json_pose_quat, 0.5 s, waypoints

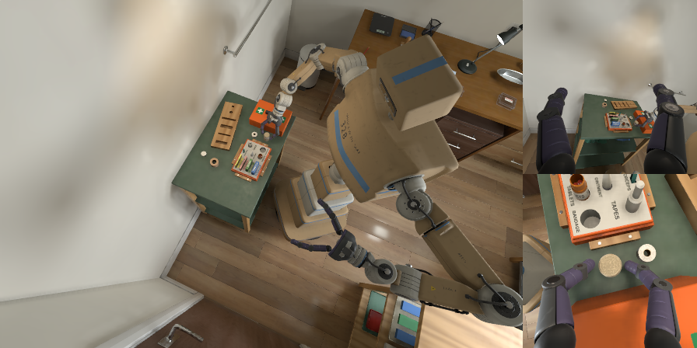R 315 -340 846, 42 33 -85, 62 -79 0, 44, tips 0 -31 146, 0 30 147. L 358 257 1345, 65 -75 -7, -68 -63 37, 126, tips 0 75 146, 0 -74 147. Base. Camera 550 333 2075, -11 -34 -94, -97 22 4
{"right": {"position": [0.315, -0.340, 0.846], "rotation": [0.090, -0.908, -0.314, -0.260], "gripper": 0.044, "thumb": [0.000, -0.031, 0.146], "index": [0.000, 0.030, 0.147]}, "left": {"position": [0.358, 0.257, 1.345], "rotation": [0.394, 0.711, -0.173, 0.557], "gripper": 0.126, "thumb": [0.000, 0.075, 0.146], "index": [0.000, -0.074, 0.147]}, "base": [0.000, 0.000, 0.000]}

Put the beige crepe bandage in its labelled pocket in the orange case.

{"right": {"position": [0.315, -0.339, 0.843], "rotation": [0.090, -0.909, -0.313, -0.259], "gripper": 0.016, "thumb": [0.000, -0.020, 0.146], "index": [0.000, 0.020, 0.147]}, "base": [0.000, 0.000, 0.001]}
